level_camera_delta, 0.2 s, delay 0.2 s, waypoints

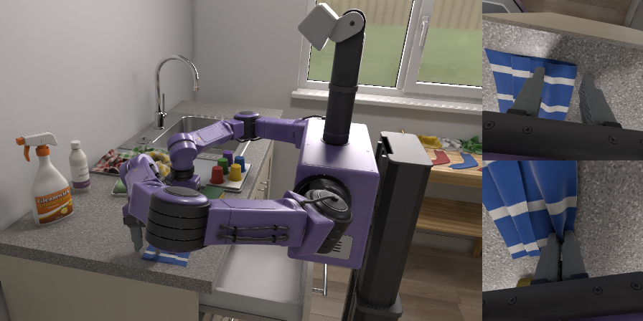R -151 630 1009, 0 100 1, -97 0 23, 8. L -212 614 812, 5 100 -1, -97 5 23, 46. Base. Camera 1555, 2 41 91, 100 -4 0

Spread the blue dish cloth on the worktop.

R500503500500500500497 L502510499500500502500
